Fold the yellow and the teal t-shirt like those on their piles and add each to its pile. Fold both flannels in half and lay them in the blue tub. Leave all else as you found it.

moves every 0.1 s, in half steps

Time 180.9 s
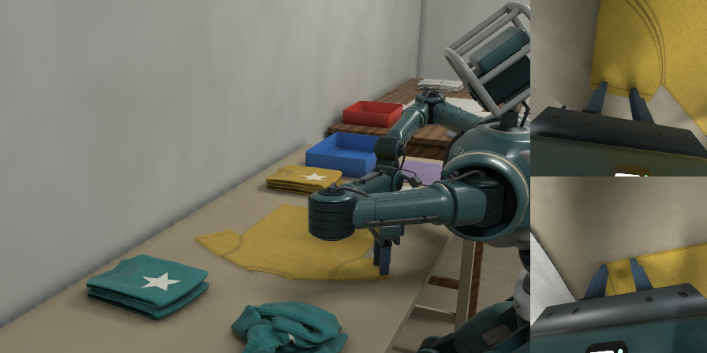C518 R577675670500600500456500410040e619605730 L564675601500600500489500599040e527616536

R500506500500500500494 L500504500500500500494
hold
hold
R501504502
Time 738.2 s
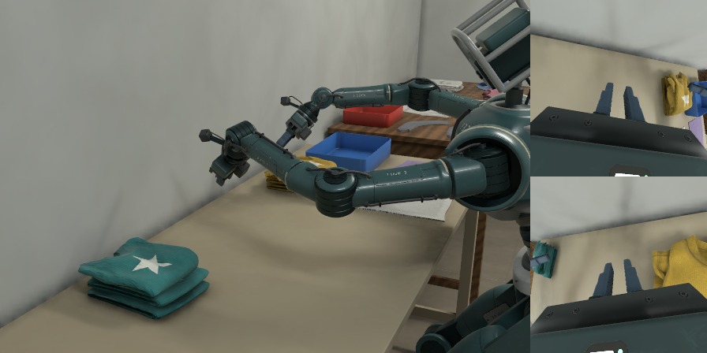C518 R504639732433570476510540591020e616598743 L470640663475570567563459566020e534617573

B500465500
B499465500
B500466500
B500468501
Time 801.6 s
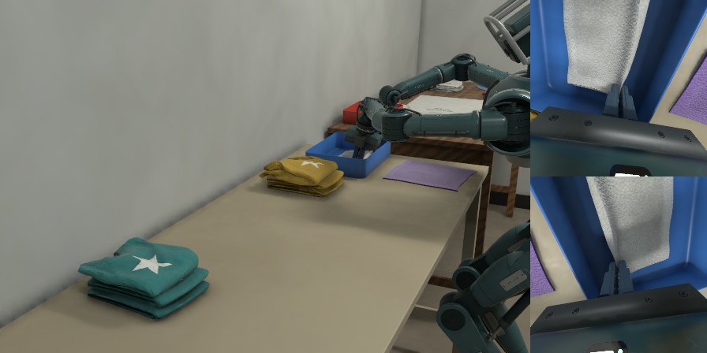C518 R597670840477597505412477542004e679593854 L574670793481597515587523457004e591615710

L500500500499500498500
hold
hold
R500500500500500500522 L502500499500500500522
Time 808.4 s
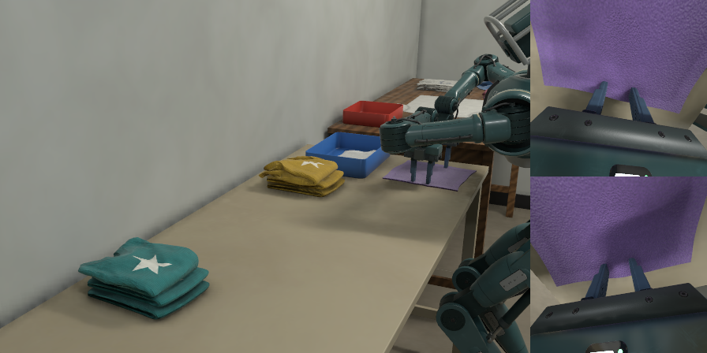C518 R651675811497600498414498551033e703595862 L624675765500600504586502449037e588620697

hold
hold
R500504500500500500493 L500506500500500500492
hold
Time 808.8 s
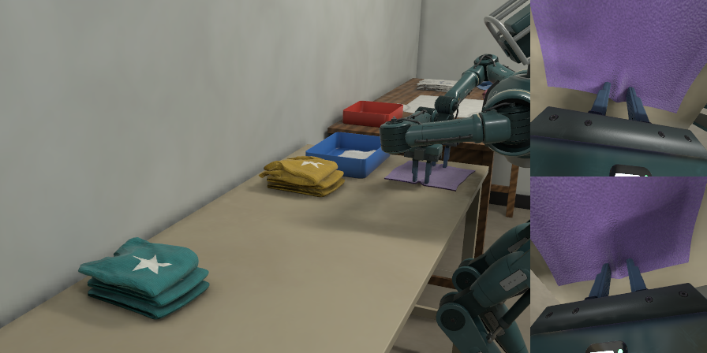C518 R651675811497600498414498551026e703595862 L625675765500600504586502449025e588620698

R500506500
hold
R500504500498500501493 L500506500500500500493
hold
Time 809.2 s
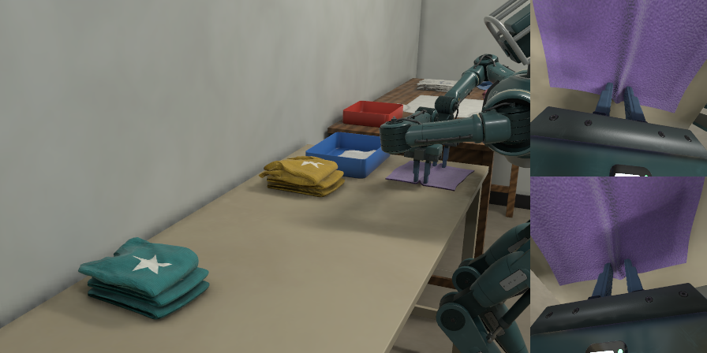C518 R651675811497600498414498551019e703595862 L625675765500600504586502449019e588620698

hold
hold
R500506500500500500492 L498508501500500500493
hold
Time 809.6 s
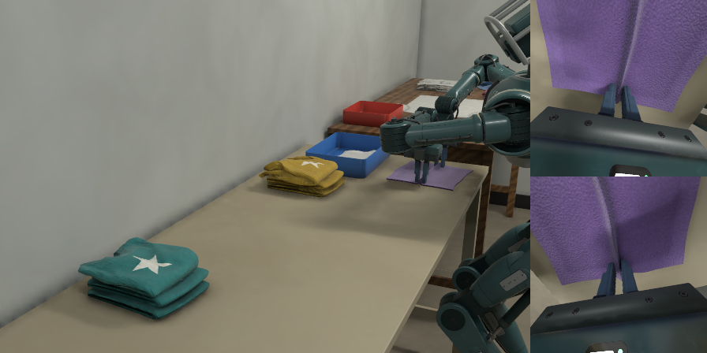C518 R651675811496600498414498551012e703595862 L624675765500600504586502449012e588620697

L500506500
hold
R500504500500500500494 L500506500500500500494
R500504500500500500494 L500506500500500500494
hold
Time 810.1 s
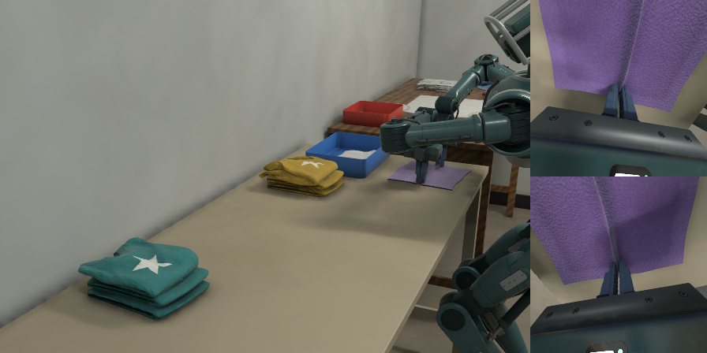C518 R652675811496600498414498551005e703595862 L625675765500600504586502449005e588620698

hold
R498506501
R498506501500500500490 L500506500500500500490
hold
hold
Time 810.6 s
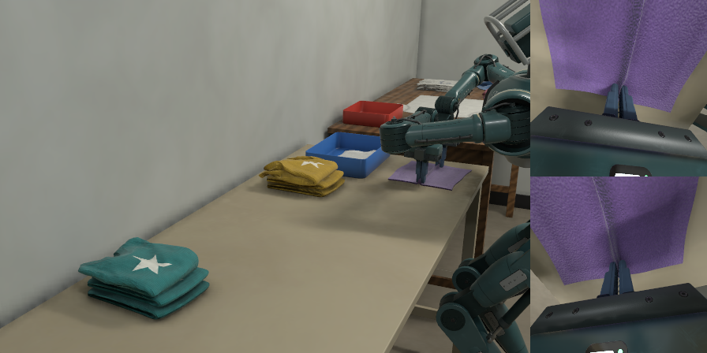C518 R651675811496600498414498551004e703595862 L625675765500600504586502449004e588620698

R499504503 L500508500
hold
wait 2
R500488500 L497490499
R500472500 L497472499501498502500
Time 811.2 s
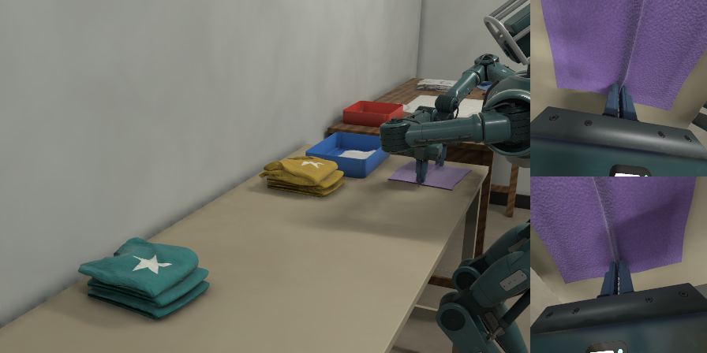C518 R651673811496600498414498551004e703595862 L624673765500600504586502449004e588619697

R501460502501500502500 L498460501
R501456502 L500456500501500502500
R499454503503498501500 L500454500501500502500
R498454501503498501500 L497454499501500504500
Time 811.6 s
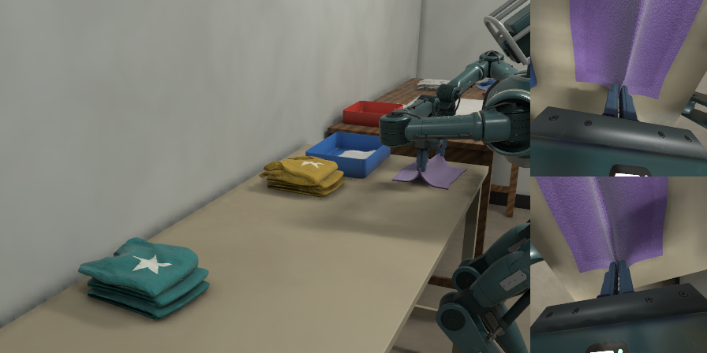C518 R651663811495600499414496550004e706592862 L624664765499600505586504449004e588615698

R501454502 L497452499
R499450503501500502500e513478495 L498450501501500504500
R497448503501500504500e515476495 L496448501501498504500
R493446504504498505500 L494444502504498505500
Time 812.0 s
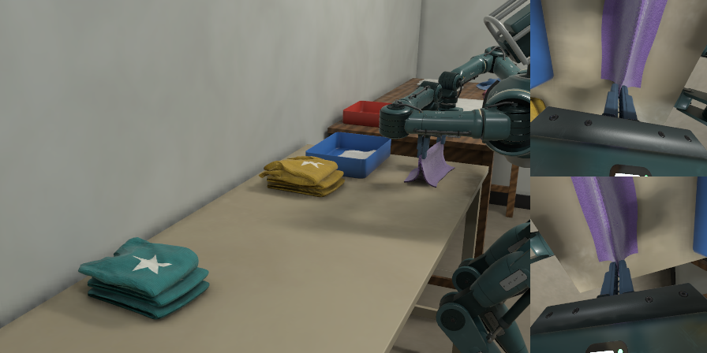C518 R651652811492600500414494550004e710587861 L624652766496600506586506450004e588609698

R490444508502498506500 L491442505504498505500
R484442510502498506500 L487442506504498505500
R482444510503498508500 L486444507504498505500
R479446512504498507500 L482446508504498507500
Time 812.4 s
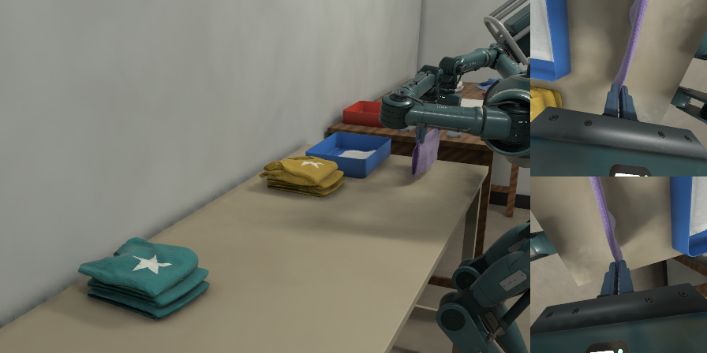C518 R647640813487599501414489549004e712584860 L621640767493599509587511451004e588602699

R477452514504498505500 L480452509504498507500
R472456516504498505500 L477456512504498507500
R464458519504498507500e494480494 L468460517504498507500e504470499
R457460523503498508500e489480493 L461462522504498507500e505458496
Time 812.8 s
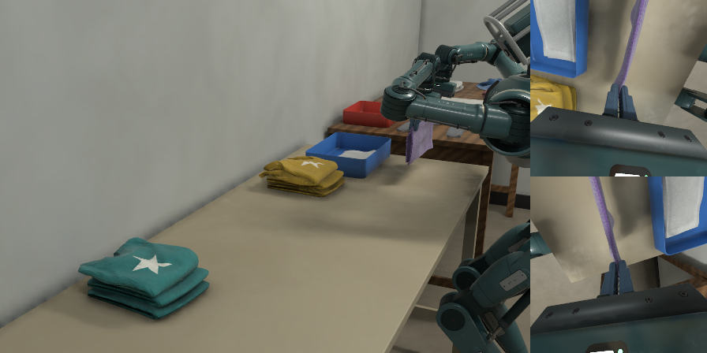C518 R641630817484599503414484548004e711580859 L615630770488599512587516453004e588596699

R448464528503496508500e483482493 L453462524503498508500e509452495
R443466530504496507500 L448466526503498508500e508462499
R439472532504498507500 L445472530504496507500
R437476532504498507500 L441478531504496507500
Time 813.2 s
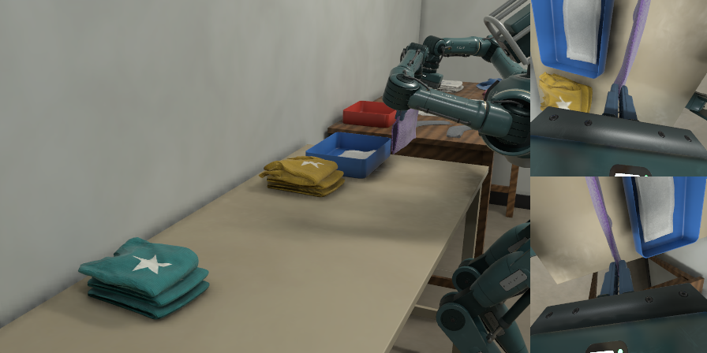C518 R628623823479598505413479546004e706577857 L604623776483598514587521455004e590588699

R439486532504498507500 L441486533504498507500
R439492532504498507500 L443492532504498507500
R439498532503498508500 L443496532504498507500
R437500532503498508500 L443500530503498508500
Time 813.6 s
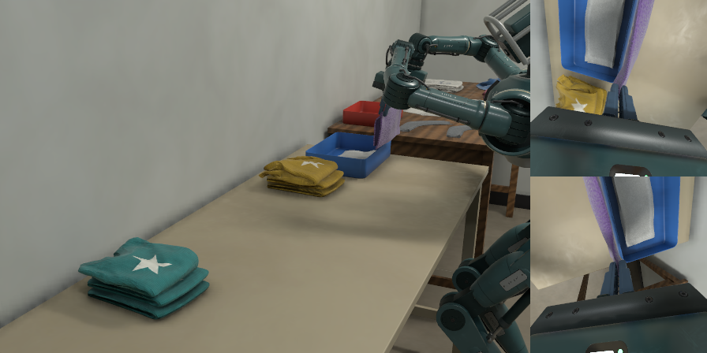C518 R615622830475597507414475544004e698577856 L592622783479596516586526457004e591588702

R438500534503498508500e467496490 L441500531502498506500
R441498531503498508500 L445500531504498505500
R464498519 L465500521
R487500506 L487500506501500504500
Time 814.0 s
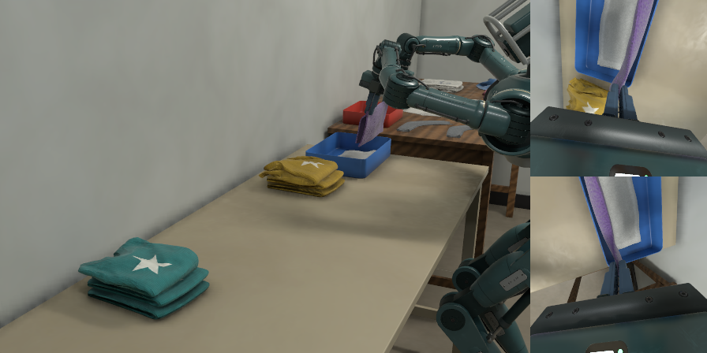C518 R606622835472596507414472543004e692576854 L582622788477596517586529458004e592589706

R500498500503500501500
hold
hold
hold
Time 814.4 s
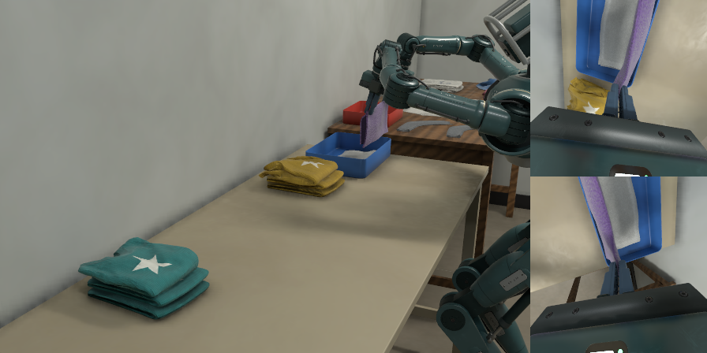C518 R606622835472596508414471542004e692576854 L582622788476595517586529458004e592589706

R500500500
R496500501501500502500 L498500501
R475500513501498504500 L477500512503500501500
R452500525502498506500 L454500526504498505500
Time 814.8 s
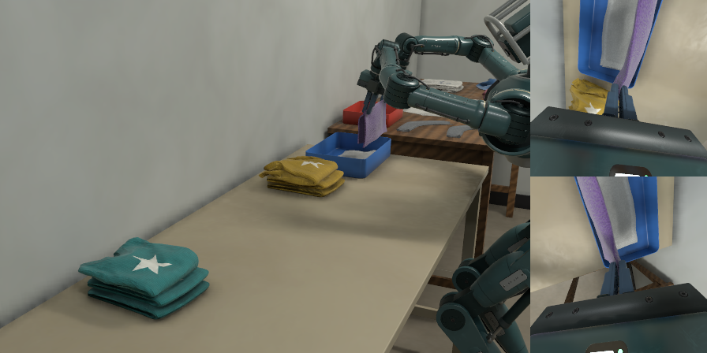C518 R602621837471595509414470542004e691576854 L579622789475595518586530458004e592589706

R437500532502498506500 L440500533502498506500
R437500532503498508500 L440500533503498508500
R437500532504500507500 L439502532504498507500e512496530
R435504531504500507500 L439506532504500507500
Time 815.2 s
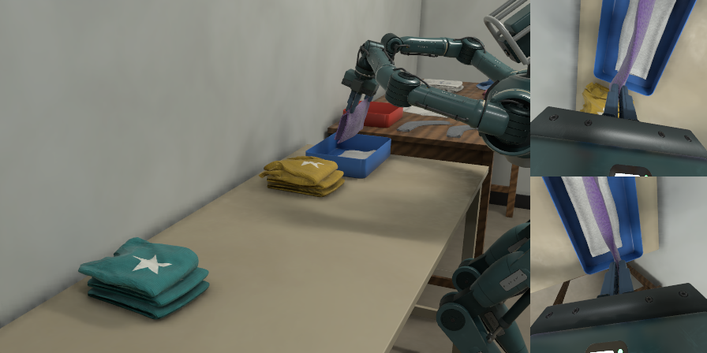C518 R589622844467594510415466541004e682578851 L566622796471594519585534460004e594589713

R433512532505500509500 L435510533505500509500
R435520533503500509500 L435520533505500509500
R440526529503500509500 L441526531505500509500
R445530525505500509500 L447530529503500508500
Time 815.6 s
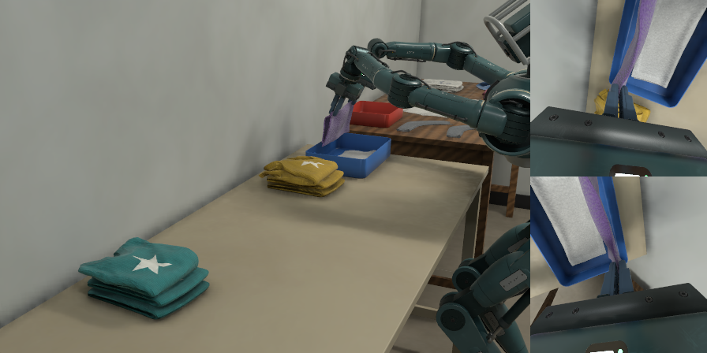C518 R575627851462592512417460540004e672582847 L553626802466592522583540461004e597592721

R458536519504500507500 L457538523503500508500
R469544515502500506500e480518492 L470544517504500507500
R480552509 L480552511
R487558506501500504500 L487558506501500504500
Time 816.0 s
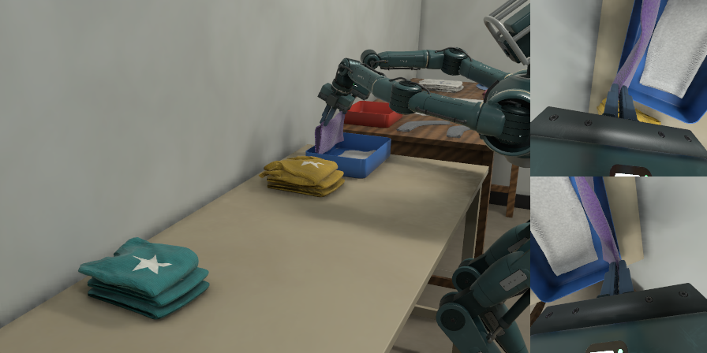C518 R569637853459590514418457539004e667587844 L546637805463590523581543461004e599597726

R502560499501500502500 L504560499500500500500
R518554492499500498500 L518554492499500498500e481522477
R531548485499500496500 L529548486499500496500e480516473
R537544483498500494500 L536544481498500494500
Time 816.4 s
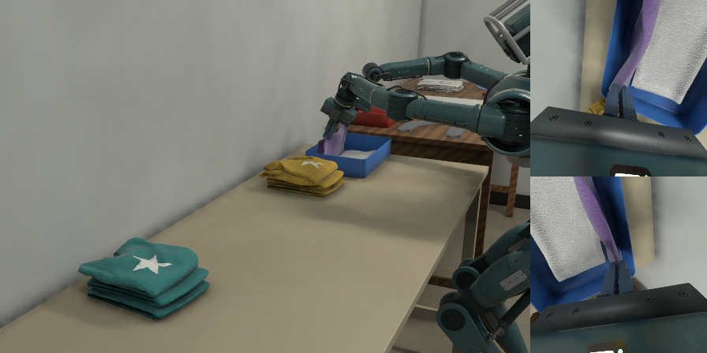C518 R574648851461591513418459539004e669590847 L551648804465591523582541461004e596602722

R539542484496500495500 L537542479498500494500
R538538483496500495500 L538538481496500493500
R538536483497500492500 L537536483496500493500
R538536483497500492500 L537534483497500492500
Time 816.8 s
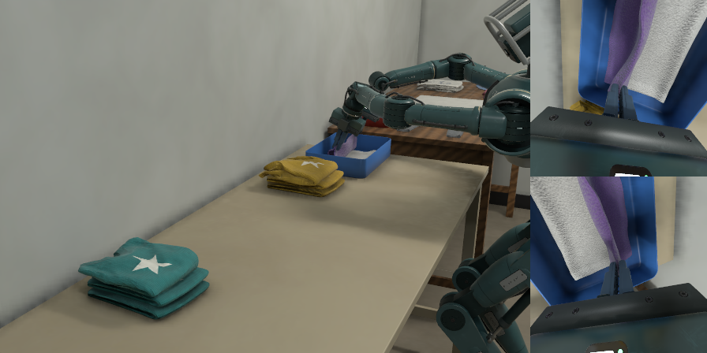C518 R582656848465593511416464540004e673592851 L559656800469593520584537460004e593606716

R536534481496500493500 L536534481497500492500
R535532484495500491500 L534532482495500491500
R533532485494500489500 L532532483495500491500
R533530485496500489500 L533532485494500489500
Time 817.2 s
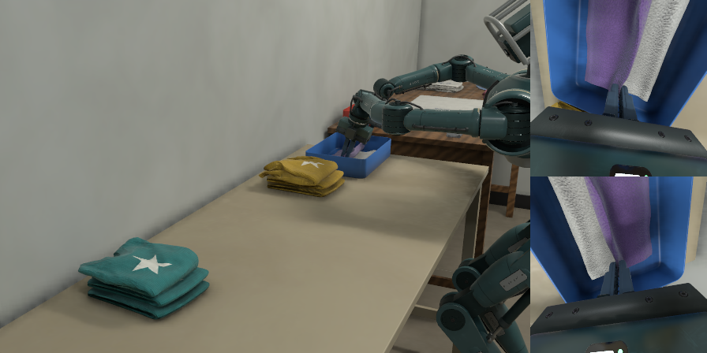C518 R589663844471595508414471542004e676594853 L566664796475595518586530459004e592610713

R533530485496498489500 L533530485494500489500
R529526486495500491500 L529524486497500491500
R518518492496500493500 L518516490497500492500e498504494
Le500498500
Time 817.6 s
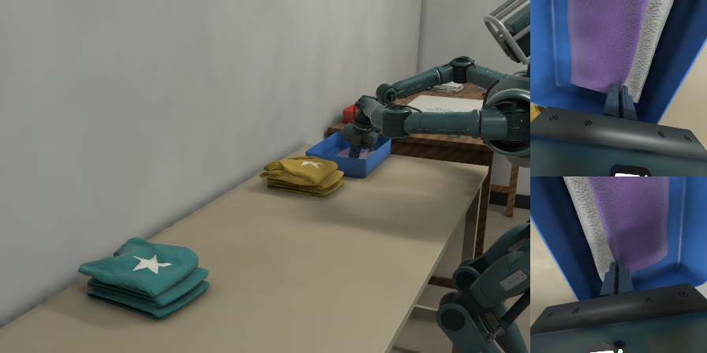C518 R594668842476597505412476542004e678596854 L571668794480597515588524458004e591612711

hold
hold
hold
R500500500500500500520 L500500500500500500520
hold
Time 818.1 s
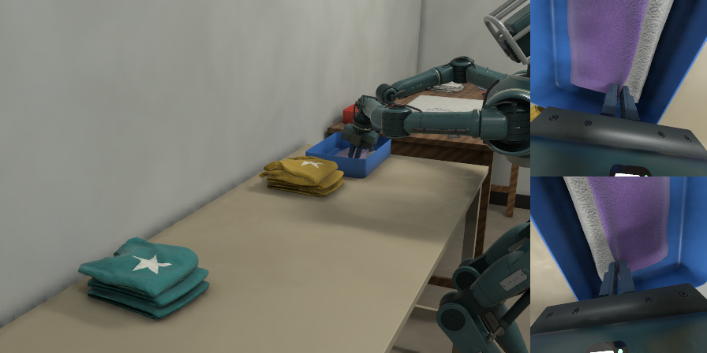C518 R594668842476597505412476542011e678596854 L571668794480597515587524458013e591612711

hold
hold
hold
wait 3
R502498499500500500503 L500498500500500500503
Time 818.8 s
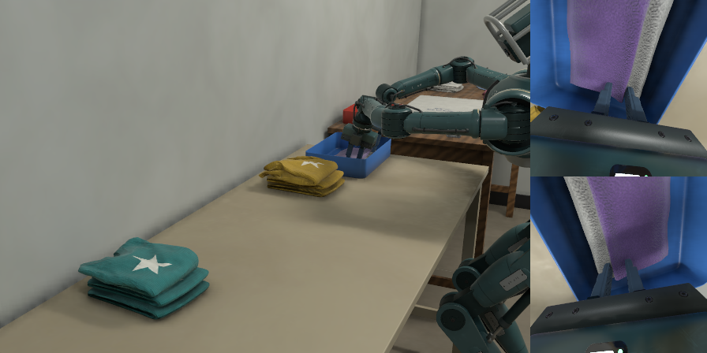C518 R594668842476597505412476542024e678596854 L571668794481597515588524458024e591612711

R508484497499500498500 L508486499497500497500
R515466495498502494500 L516468497496500495500
R516452492 L517454494496500495500
R514448493499500496504 L513448494499500496503
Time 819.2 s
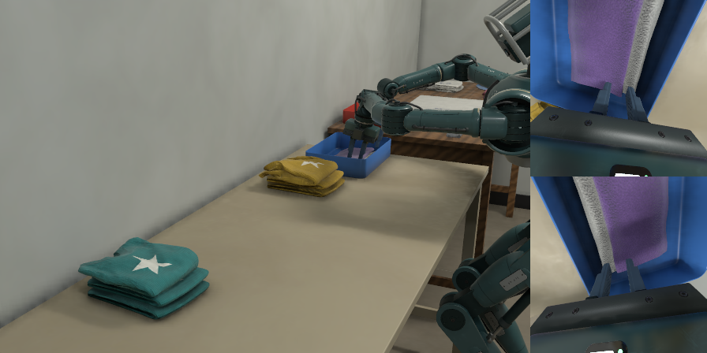C518 R596662841479598505412479543027e679593854 L573662793483598513588521458027e591609711

R513444494e512468498 L511442494499500498500
R514440493499500498504 L514440493499500498505e499462496
R523440488499500498500 L523440486497500499500e498464488
R533444485499500496504 L531444479497500499504e496470482
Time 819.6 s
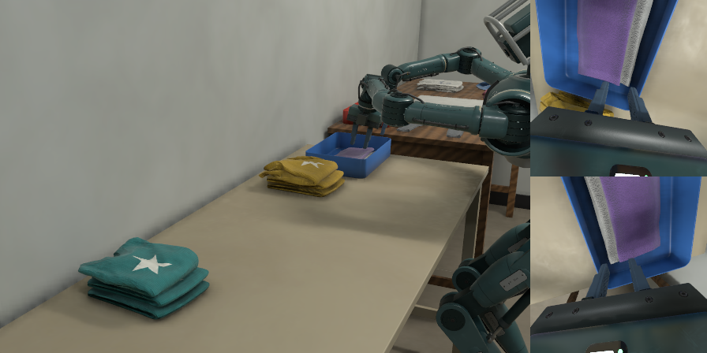C518 R600649839480598504412480543035e683587854 L577649791485598513588519458035e591602710

R540448480 L537446472499500498500
R547452476499500498504 L540450467499500496504
R550460474499500496500 L543460464
R550468474 L544468462
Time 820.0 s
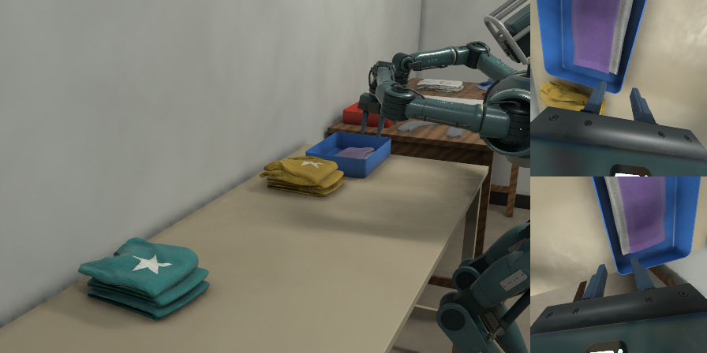C518 R610639834482598503411482543043e690582856 L586639785486598512589518458043e589597704

R548474473499500496500 L543474460497500497500
R550476472499500496505 L543476460497500497505
R549480470 L543480460499500496500
R547484471499500498500 L541484460e496488470
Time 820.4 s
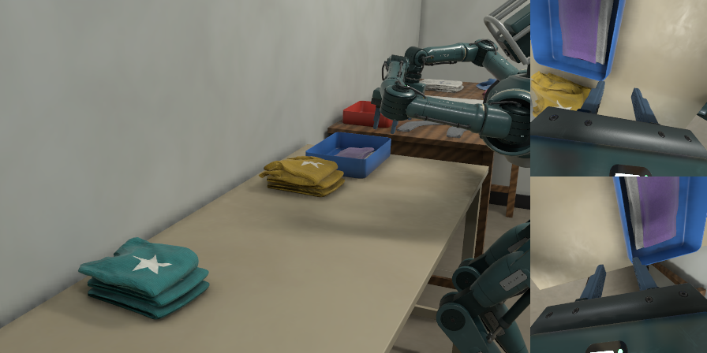C518 R620634828484599502411484543048e697580857 L595634776488599511589516457048e588595698

R543490472499500496500 L538488462
R540494476 L534492465497500499500
R525498485 L522498478
R509498495500500500503 L508500493499500498503
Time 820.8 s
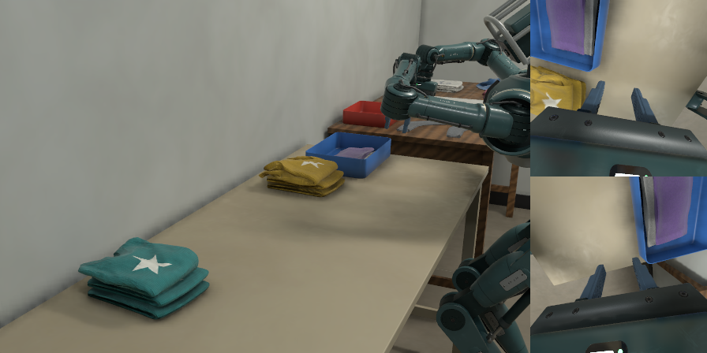C518 R628632823485599502411486543048e702580858 L602632769489599510589515457048e588594693

hold
hold
hold
hold
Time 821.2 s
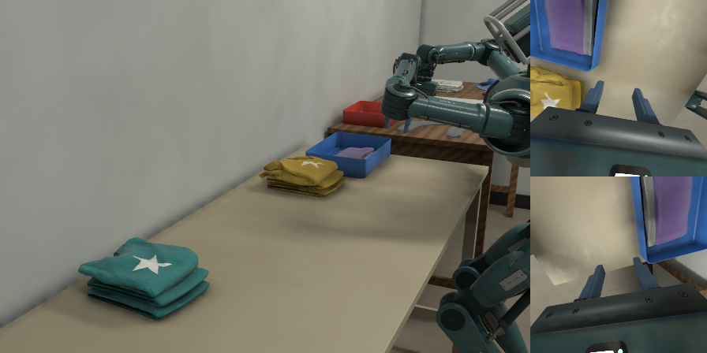C518 R628632823485599502411485543051e702580858 L602632769489599511589514457051e588594693

hold
hold
hold
hold
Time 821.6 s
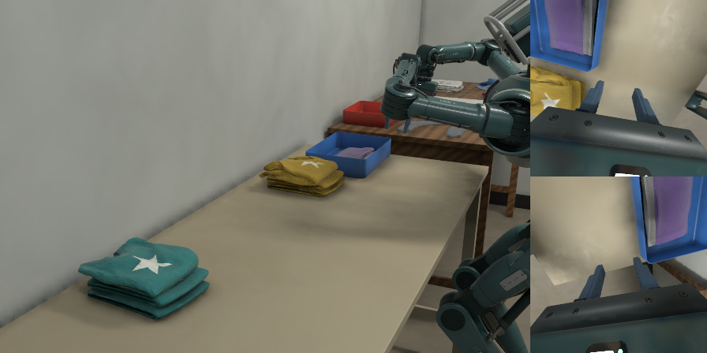C518 R628632823485599502411486543051e702580858 L602632769489599511589514457051e588594693

hold
hold
hold
hold
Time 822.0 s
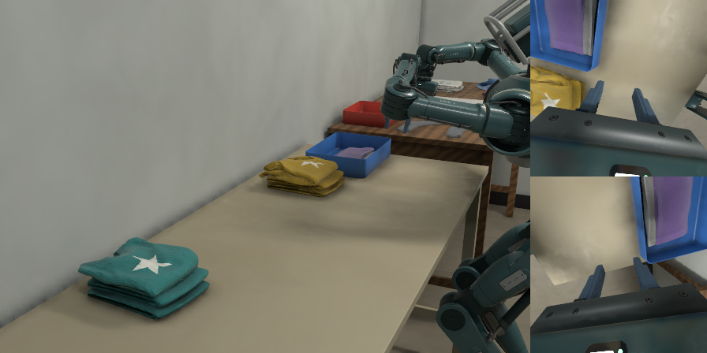C518 R628632823485599502411486543051e702580858 L602632769489599511589514457051e588594693

done
